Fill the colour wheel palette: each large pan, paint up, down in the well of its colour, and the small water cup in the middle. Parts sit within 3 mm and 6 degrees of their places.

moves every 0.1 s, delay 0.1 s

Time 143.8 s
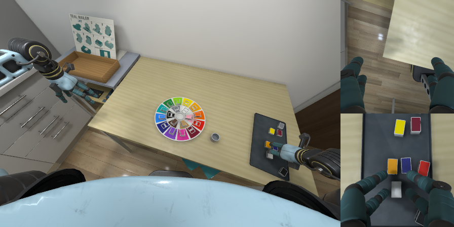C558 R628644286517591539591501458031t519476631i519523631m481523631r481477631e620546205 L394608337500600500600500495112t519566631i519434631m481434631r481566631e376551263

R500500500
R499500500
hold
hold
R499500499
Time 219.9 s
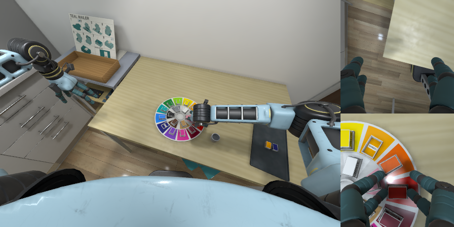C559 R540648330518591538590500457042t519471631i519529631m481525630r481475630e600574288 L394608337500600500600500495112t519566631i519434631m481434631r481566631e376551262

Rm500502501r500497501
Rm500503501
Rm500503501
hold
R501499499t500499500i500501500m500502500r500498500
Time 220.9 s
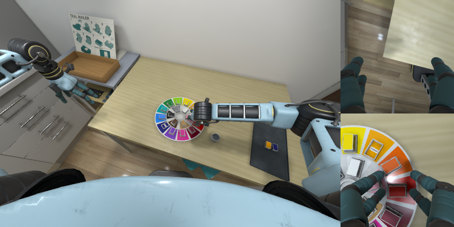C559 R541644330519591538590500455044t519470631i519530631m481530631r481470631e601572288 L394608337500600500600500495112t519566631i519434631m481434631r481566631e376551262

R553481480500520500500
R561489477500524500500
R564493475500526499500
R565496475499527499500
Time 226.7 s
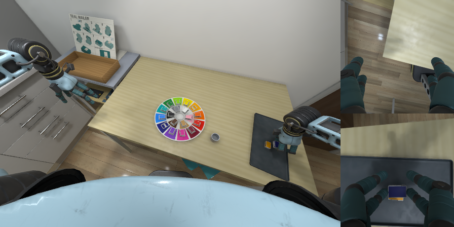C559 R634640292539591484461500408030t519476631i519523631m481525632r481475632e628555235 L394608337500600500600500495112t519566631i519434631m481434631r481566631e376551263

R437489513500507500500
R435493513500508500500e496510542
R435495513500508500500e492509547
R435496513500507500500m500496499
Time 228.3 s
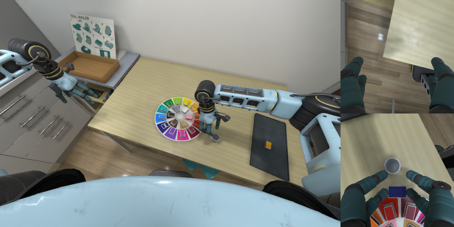C559 R548634310532590471432500427031t519476631i519523631m481524631r481476631e597568292 L394608337500600500600500495112t519566631i519434631m481434631r481566631e376551262

R436501513501507501500m500495498
R436502512501508501500
R437503512501508501500
R437504513501507501500m500495499r500506499
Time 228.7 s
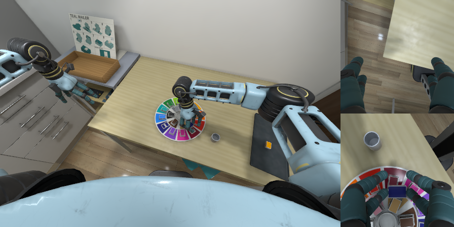C559 R526634314529590468426500433031t519476631i519523631m481524631r481476631e578570300 L394608337500600500600500495112t519566631i519434631m481434631r481566631e376551262

R438506513501507501500
R442510512501507501500r500506498
R450513510501507501500m500494499
R466516507501505501500
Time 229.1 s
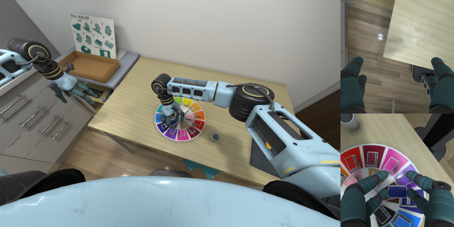C559 R504636319527590466421500439031t519476631i519523631m481524631r481476631e556572302 L395608337500600500600500495112t519566631i519434631m481434631r481566631e376551262

R481517504501504501500
R493513502
Rm500493499
R501502500r500506499
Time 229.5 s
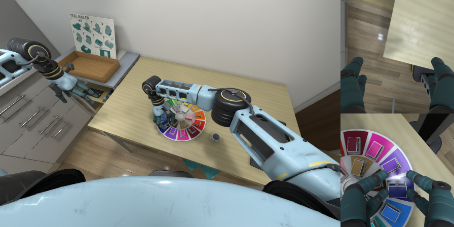C559 R495642321524590464417500444031t519476631i519523631m481524631r481476631e544574300 L395608337500600500600500495112t519566631i519434631m481434631r481566631e376551262

hold
R501500499
Rr500506499
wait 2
R502500499
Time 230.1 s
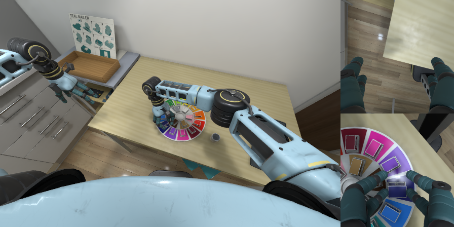C559 R494642321524590465417500444031t519476631i519523631m481524631r481476631e544574299 L395608337500600500600500495112t519566631i519434631m481434631r481566631e376551262

Rr500507499
Rm500493498
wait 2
R502504499
R503509499
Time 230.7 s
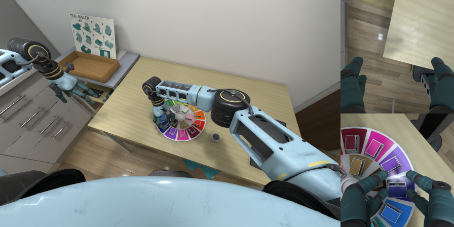C559 R495643321524590465417500444031t519476631i519523631m481524631r481476632e544575300 L395608337500600500600500495112t519566631i519434631m481434631r481566631e376551262

R503512499r500508498
R502511499
R501508499
R501506499
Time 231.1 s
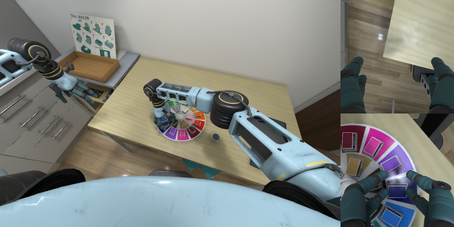C559 R495646321524590465417500444031t519476631i519523631m481524631r481476631e543576299 L395608337500600500600500495112t519566631i519434631m481434631r481566631e376551262

hold
hold
hold
Rt500495500i500506501m500498499r500502499
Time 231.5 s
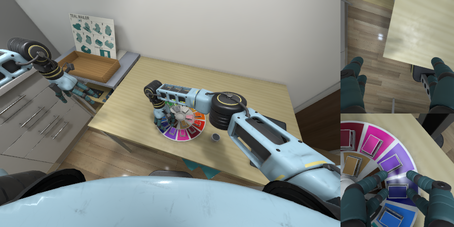C559 R495648321524590465417500444031t519476631i519523631m481524631r481477631e543577299 L395608337500600500600500495112t519566631i519434631m481434631r481566631e376551262

Ri500506501m500499499r500500499
Rt500496500i500505500m500500499r500499499
Rm500500499r500499499
Rm500500499r500498499
Rm500501500r500497500
Rr500496501
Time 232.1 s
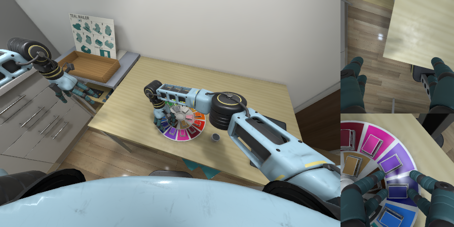C559 R495648321524590465417500444041t519471631i519529631m481526630r481474630e543577298 L395608337500600500600500495112t519566631i519434631m481434631r481566631e376551262

Rm500501500
Rm500502501
Rm500502501
hold
Rm500501500
R501498498
R501492498
R503484498500499500500
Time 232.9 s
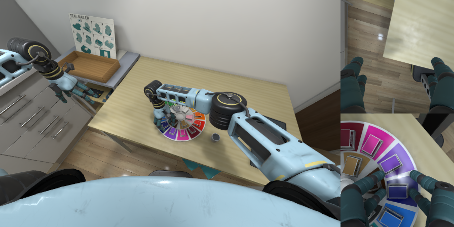C559 R495648321524590465417500444042t519471631i519529631m481529631r481471631e543577298 L395608337500600500600500495112t519566631i519434631m481434631r481566631e376551262

R513476496500495500500
R526473494500491500500
R543476491500485500500
R557482489500480500500
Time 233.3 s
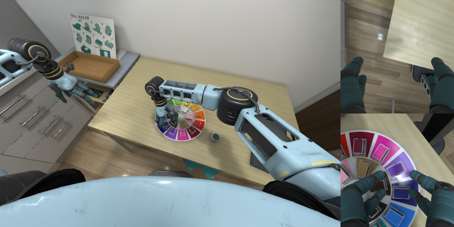C559 R500640320526591467421500439042t519471631i519529631m481529631r481471631e549574301 L395608337500600500600500495112t519566631i519434631m481434631r481566631e376551262

R565489488499476500500
R568492487499474500500
R568495487499473499500
R568496487499472499500
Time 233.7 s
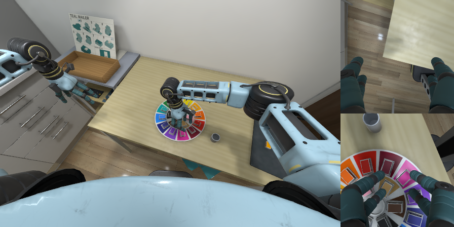C559 R521636317533591476441500419042t519471631i519529631m481529631r481471631e569570302 L395608337500600500600500495112t519566631i519434631m481434631r481566631e376551262

R567498487499472499500
R567498488499472499500
R567499488499472499500
R567499488499472499500
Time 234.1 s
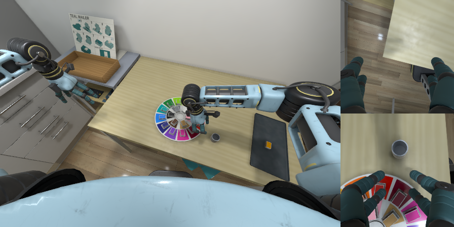C559 R544635313540591488470501405042t519471631i519529631m481529631r481471631e589565297 L394608337500600500600500495112t519566631i519434631m481434631r481566631e376551262

R567500487499472499500
R567500487500472499500
R567500487500473499500
R566500487500473499500
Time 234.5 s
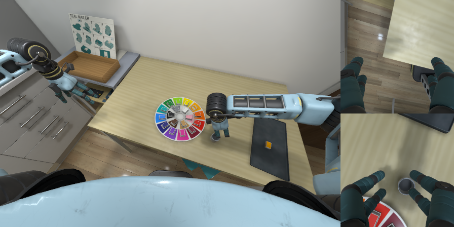C559 R566635310542591501503500400042t519471631i519529631m481529631r481471631e608561284 L394608337500600500600500495112t519566631i519434631m481434631r481566631e376551262

R565500487500473499500
R564500487500472499500
R564501488500472499500
R564501488500472499500
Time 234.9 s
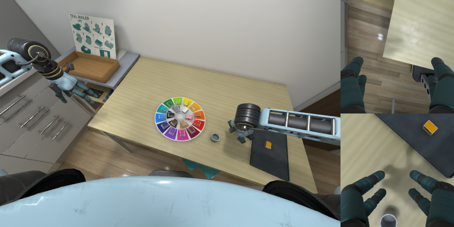C559 R588635306539591515534501406042t519471631i519529631m481529631r481471631e623558261 L394608337500600500600500495112t519566631i519434631m481434631r481566631e376551262

R564502487500473499500
R564502487500473499500
R564504487500473499500e491501423
R563506487500472500500e487500437
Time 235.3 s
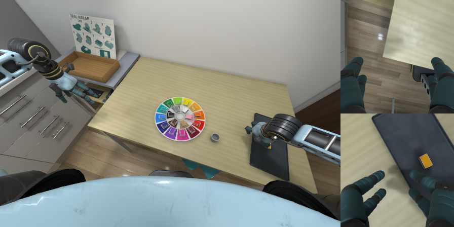C559 R609636303533591526562500422042t519471631i519529631m481529631r481471631e628557231 L394608337500600500600500495112t519566631i519434631m481434631r481566631e376551263

R557510488501473500500
R549513489501475500500
R535515493501480499500
R521516496501485499500
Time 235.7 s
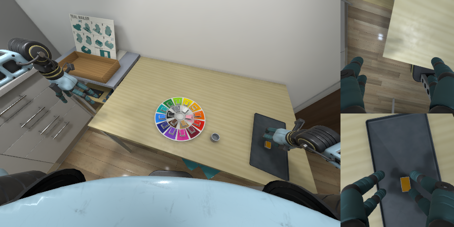C558 R626640300524591534581501442042t519471631i519529631m481529631r481471631e624556213 L394608337500600500600500495112t519566631i519434631m481434631r481566631e376551263

R509512498
hold
hold
hold
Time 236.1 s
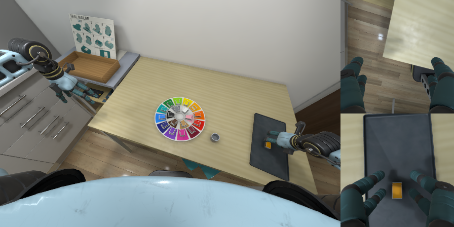C559 R631644299520591538588501453042t519471631i519529631m481529631r481471631e623555212 L394608337500600500600500495112t519566631i519434631m481434631r481566631e376551263

hold
R500500499
Rt500505500i500495500m500495500r500505500
hold
Rt500505500i500495500m500495500r500505500
Rt500504499i500495499m500496499r500505499
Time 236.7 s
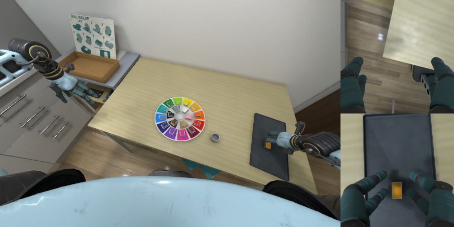C559 R631644299520591538588500453035t519475631i519526631m481526631r481474631e623555212 L394608337500600500600500495112t519566631i519434631m481434631r481566631e376551263

Rt500510497i500486496m500486496r500514496
Rt500501500i500499500m500499500r500501500
Rt500497501
hold
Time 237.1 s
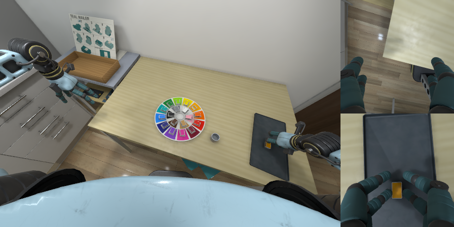C559 R631644299520591538588500453022t519481630i519518630m481519630r481482630e624555212 L394608337500600500600500495112t519566631i519434631m481434631r481566631e376551263

R499502499
R499507499
R498512499499499500500
R499514499
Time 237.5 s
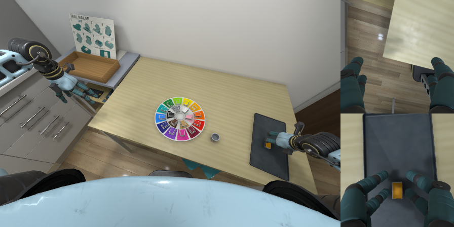C559 R631645299520590538588500453029t519477631i519522631m481522631r481478631e624555213 L394608337500600500600500495112t519566631i519434631m481434631r481566631e376551263

R499512499
R500509499
R500505499
hold
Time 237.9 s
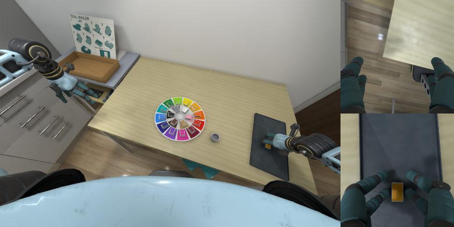C559 R631650299519591537589500454029t519477631i519522631m481522631r481478631e625556216 L394608337500600500600500495112t519566631i519434631m481434631r481566631e376551263

hold
R500500499
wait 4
R499499500
R498499500
hold
hold
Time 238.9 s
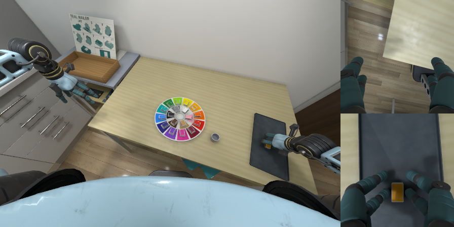C559 R631650299519591537589500454029t519477631i519522631m481522631r481478631e625556216 L394608337500600500600500495112t519566631i519434631m481434631r481566631e376551263

R500500499
hold
Rt500505500i500495500m500496500r500504500
hold
Rt500505500m500496500r500504500
Rt500503499i500496499m500496499r500504499
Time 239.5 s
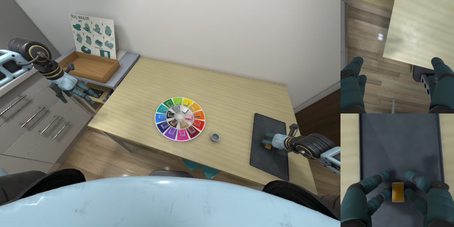C559 R631650299519591537589500454022t519481631i519519631m481520631r481480631e625556216 L394608337500600500600500495112t519566631i519434631m481434631r481566631e376551263

Rt500508497i500487496m500487496r500513496
Rt500513495i500480492m500480492r500520492
R500498499t500510496i500485493m500482493r500518493
R500492499t500493503i500510504m500500501r500499501
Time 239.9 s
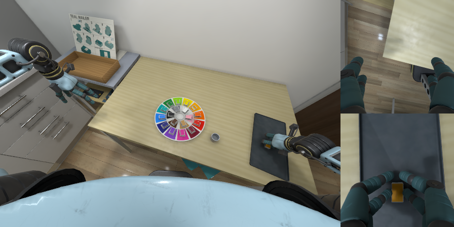C559 R631650299519591537589500454002t519490628i519507628m481517630r481483630e625556216 L394608337500600500600500495112t519566631i519434631m481434631r481566631e376551263

R499484500i500513505
R494474503501502500500e496500489
R485468508501503500500r500501500e497502492
R472469517500505500500m500498500
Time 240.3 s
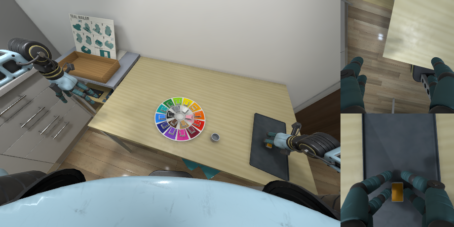C559 R630646299519591537588500453015t519484631i519515631m481519632r481482632e624555214 L394608337500600500600500495112t519566631i519434631m481434631r481566631e376551263

R460475524500505500500
R452483530500506500500m500497499r500502499
R449489532500507500500
R447493533500508500500r500503499
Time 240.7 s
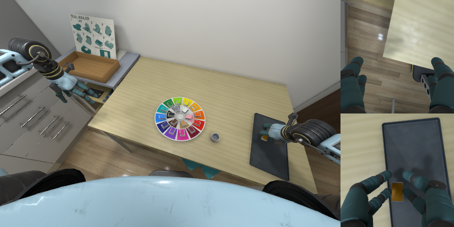C558 R619636307522591536585500448018t519483631i519517631m481518632r481482632e626556219 L394608337500600500600500495112t519566631i519434631m481434631r481566631e376551263

R447495532500508500500
R447496532500508500500m500497499
R447497532500507500500r500504499
R447498532501507500500e485498574
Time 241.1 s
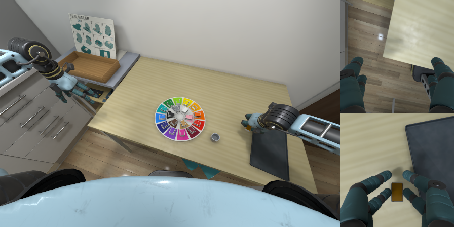C559 R601634318525591533580500440018t519483631i519517631m481518631r481482631e628557241 L394608337500600500600500495112t519566631i519434631m481434631r481566631e376551263

R446499532501508500500
R447499532501508500500r500504499
R446499532500508501500
R447500532500507501500m500496499
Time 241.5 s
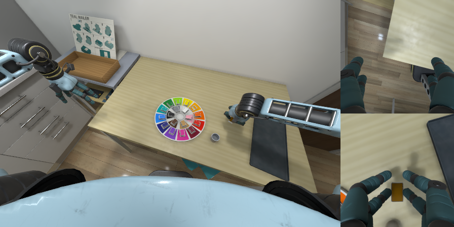C559 R583635329529590531574499433018t519483631i519517631m481518631r481482631e621557265 L394609337500600500600500495112t519566631i519434631m481434631r481566631e376551262

R447500532500507501500r500505499
R447501532501507500500e453504551
R446501532501507500500
R447503532501507500500
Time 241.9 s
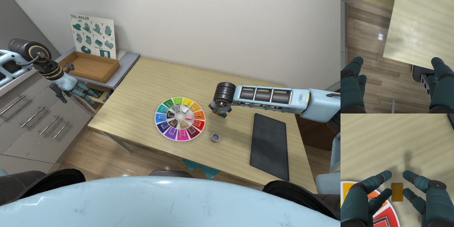C559 R567635339531591528569499427018t519483631i519517631m481518631r481482631e608559285 L394609337500600500600500495112t519566631i519434631m481434631r481566631e376551262

R448505531501507501500
R453510528501507501500m500495498r500505498
R459513524501506501500
R472517516501505501500
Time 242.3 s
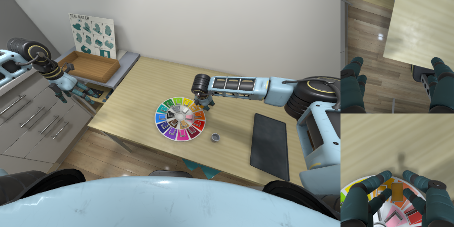C559 R549636350534591525562499421018t519483631i519517631m481518631r481482632e589561297 L394608337500600500600500495112t519566631i519434631m481434631r481566631e376551262

R485517509501504500500
R495513503
hold
hold
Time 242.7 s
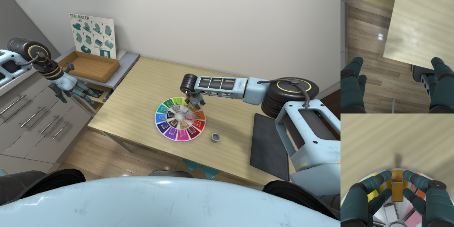C559 R540642355535591523556499417018t519483631i519517631m481518631r481483631e579566301 L394608336500600500600500495112t519566631i519434631m481434631r481566631e376551262

hold
Rm500494498
Rr500506498
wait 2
R502499499
hold
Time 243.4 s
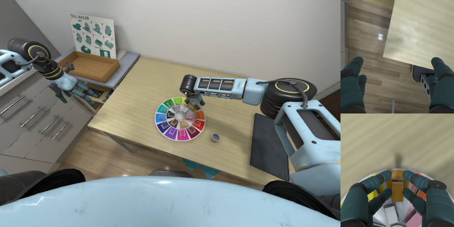C559 R540643355535590524556500417018t519483631i519517631m481518631r481483631e579566301 L394608337500600500600500495112t519566631i519434631m481434631r481566631e376551262

hold
hold
R501505499m500494499
R501510499
R500513499m500493499
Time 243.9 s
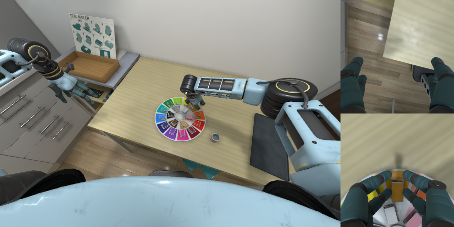C559 R540643355535590524556500417018t519483631i519517631m481518631r481483631e579566301 L394608337500600500600500495112t519566631i519434631m481434631r481566631e376551262

R500511499m500493498
R501509499
R501506498
hold
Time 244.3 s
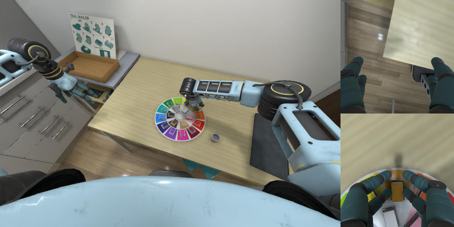C559 R540647355535591524556500417018t519483631i519517631m481517632r481483631e578568301 L394608337500600500600500495112t519566631i519434631m481434631r481566631e376551262

hold
R500501499r500507498
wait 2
R501499499
Rr500508498
Rm500494497
hold
